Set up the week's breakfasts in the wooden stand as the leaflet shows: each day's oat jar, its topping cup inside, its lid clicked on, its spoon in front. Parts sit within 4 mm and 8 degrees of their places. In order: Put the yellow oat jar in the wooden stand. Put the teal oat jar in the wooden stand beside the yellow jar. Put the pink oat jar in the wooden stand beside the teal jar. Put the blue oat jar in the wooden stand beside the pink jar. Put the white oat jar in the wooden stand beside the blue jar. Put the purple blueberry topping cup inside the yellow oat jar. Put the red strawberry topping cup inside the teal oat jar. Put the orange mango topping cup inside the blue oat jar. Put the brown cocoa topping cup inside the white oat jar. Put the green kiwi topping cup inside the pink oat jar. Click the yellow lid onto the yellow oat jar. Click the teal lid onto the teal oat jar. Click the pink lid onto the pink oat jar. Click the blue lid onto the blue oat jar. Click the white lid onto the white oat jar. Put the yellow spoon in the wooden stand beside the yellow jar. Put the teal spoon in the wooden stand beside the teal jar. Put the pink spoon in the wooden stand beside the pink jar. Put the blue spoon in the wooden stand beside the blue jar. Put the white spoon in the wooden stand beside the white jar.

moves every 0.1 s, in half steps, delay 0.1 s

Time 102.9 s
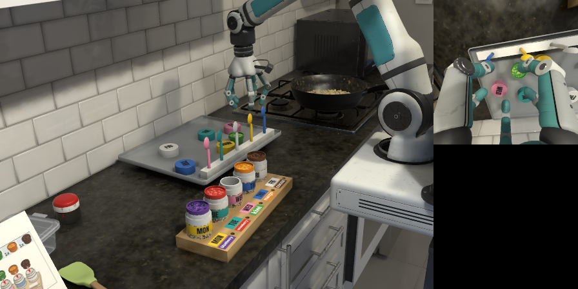C522 R519610611504600499401504515073t500455647i543486647m526536646r474536647l457487646e579508541

R474578485
R489568493
R498544497
R502520499
hold
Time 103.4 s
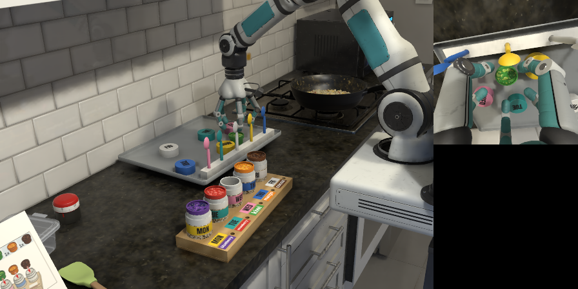C522 R511626608501600500401501514073t500455647i543486647m526536646r474536647l457487646e573512545

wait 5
R503496501
hold
hold
hold
R501510497t500503500i497501500m498498500r502497500l503501500
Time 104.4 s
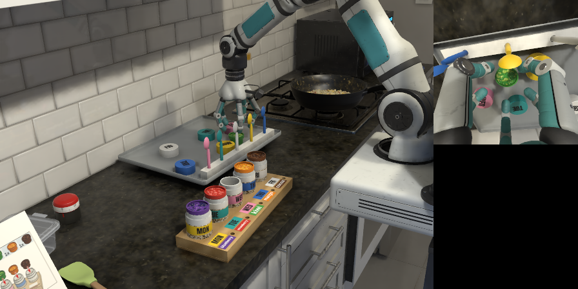C522 R512627608500600500401500514073t500455647i543486647m526536646r474536647l457487646e573512545

R501524497t500505500i495501500m497496500r503496500l505501500
R501532497t500505500i495501500r503496500
R502534499t500505500i495501500m497496500r503496500l505501500
R503526501t500505500i495502500m497496500r503496500l504501500
R503516501t500505500i495502500r503496500l504502500
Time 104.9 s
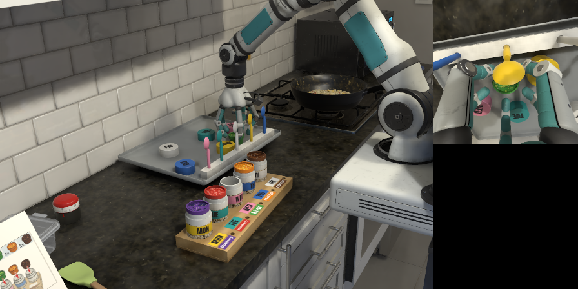C522 R511633608500600500401500514063t500461647i538488647m523532646r477532647l462488646e571515547

R502506499501498502500t500505500i495502500m497496500r503496500l504502500
Rt500505500i495501500m497496500r503496500l504502500
Rt500505500i495501500r503496500l504501500
Rt500505500i495502500m497496500r503496500l505501500
Rt500499500i500501500m500500501r500499500
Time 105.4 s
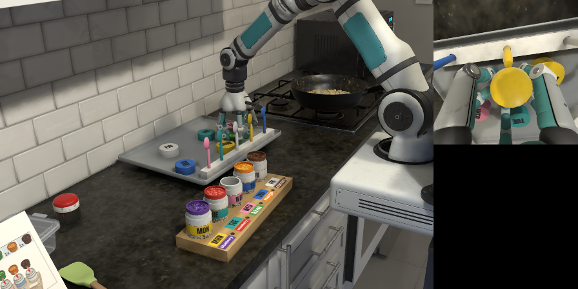C522 R511635608500600500401500513049t500468647i531490647m519527647r481526647l468490646e570515547

R503498501500498500500t500499500m501500500l505501500
Rt500506498i493502497m496495497r504494497l505502498
Rt500511496i487504495m492490495r508489495l510504495
Rt500513495i482505493m490486493r511486493l515505493
Ri483505493
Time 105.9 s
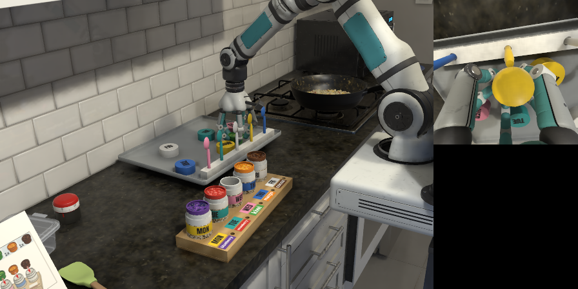C522 R511635608500600500401500512047t500470647i530490647m519526646r481525647l471491646e570515547

R502496499500498500500r510486493
R502490499i484506493
R501472497
R496450493500498500500
R484424479500492500500
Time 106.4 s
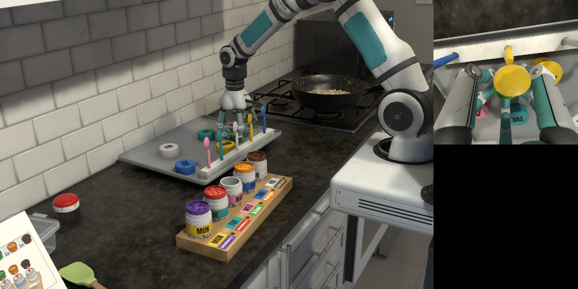C522 R511631607500600500401500511046t500471646i529491646m518526646r482525646l472491646e572513545

R476404461500486500500
R470402441500478500500
R468412423500470500500
R473430404500460500500
R481448391500454500500
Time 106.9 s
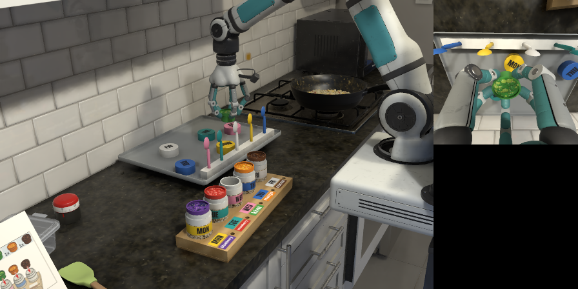C522 R504610595500600501400500494046t500471646i529491646m518526646r482525646l472491646e576507535

R489466382497450499500
R495482378497448499500
R499496378497446499500
R503508377498446501500
R508518377498448501500
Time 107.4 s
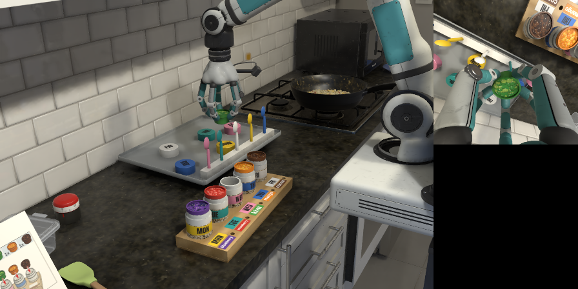C522 R500602562500600500414500449046t500471646i529491646m518526646r482525646l472491646e585500520

R512524379499450498500
R511532382500452500500
R512538384498454501500i484506493m492486494l513505494
R511540389497458499500
R510542399497464499500
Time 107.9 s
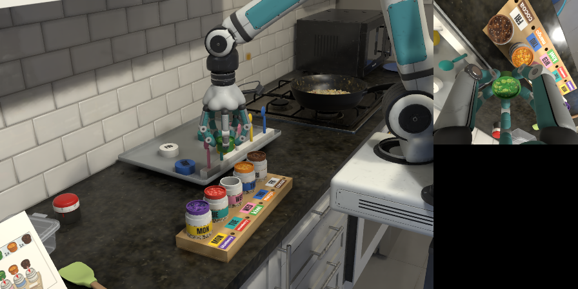C522 R502610529500600501447501415046t500471646i529491646m518526646r482525646l472491646e590498511

R509536421498474501500
R508526445498482501500
R505514473
R503504493
hold
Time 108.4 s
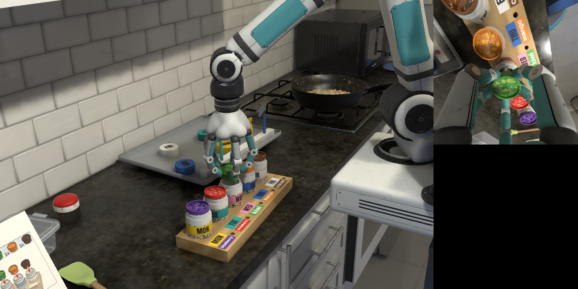C522 R504618510500600501468501405046t500471646i529491646m518526646r482525646l472491646e589498508

hold
R503500501
R503504501
R504508502
R504508502
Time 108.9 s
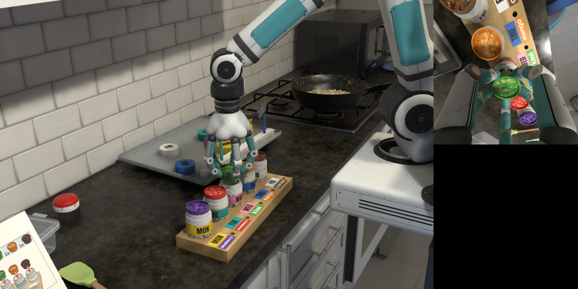C522 R504619510500600500467500405046t500471646i529491646m518526646r482525646l472491646e588498508

R503508501
R503508501
R503508501
R503510501
R503510501
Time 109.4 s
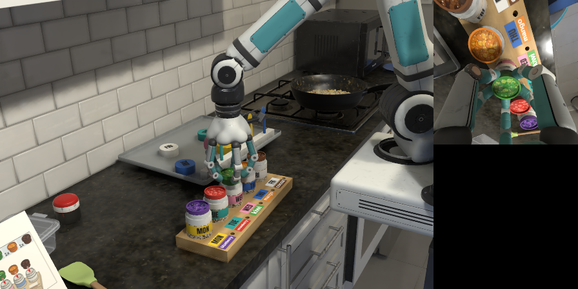C522 R504622510500600500467500405046t500471646i529491646m518526646r482525646l472491646e587499508

R503508501i484507493m492485494r511487493
R503508501
R503508501
R503506501
hold
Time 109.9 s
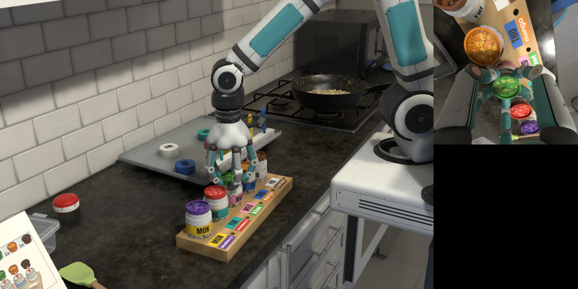C522 R504625510500600500467500405046t500471646i530491646m519526647r482525646l472491646e585499508

R503500501
Rr510486493l512504495
hold
Rt500506498i492504497m496493497r505493497l506502498
R503498501t500501500i499500500m500500501r501500500l501500500
Rt500499500i501500500m500501500r500501500l499500500
Rm501500500
Rt500499499i500500499m500500499r500500499l499500499
R501498502t500499500i501500500m501500500r499501500
R501486506t500495500i504499500m503504500r497504500l495498500
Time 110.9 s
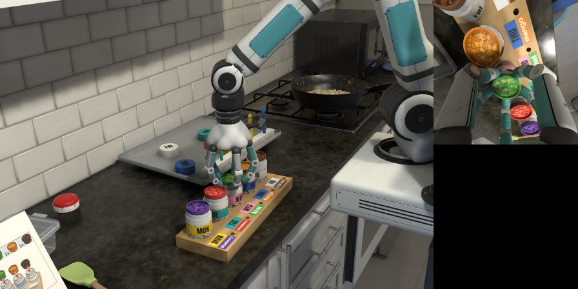C522 R504625510500600500467500405049t500469647i531490647m520527647r481527647l470491646e585499508

R502468511t500491500i509497500m505507500r495507500l492497501
R500456531499500498500t500489500i510496500m506509500r494508500l489496501
R499452562498502497500t500489500i510496500m506509500r493509500l489496501
R499450588497504495500m504505500l492497500
R498450605499504494500t500496500
